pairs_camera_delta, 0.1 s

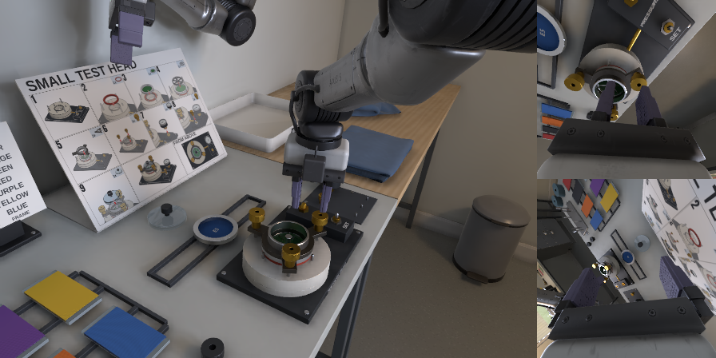R -261 -238 704, -1 100 -7, -48 5 88, 94. L 69 32 637, -6 87 49, 98 14 -14, 34. Base. Camera 464, 6 -87 -49

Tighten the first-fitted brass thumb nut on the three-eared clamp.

R: position x=+0 y=+0 z=+0 | L: position x=+14 y=+9 z=+5 rotation rx=+1.6 ry=-24.4 rz=-13.5 | base forward=+0 left=+0 turn_left=+0.0
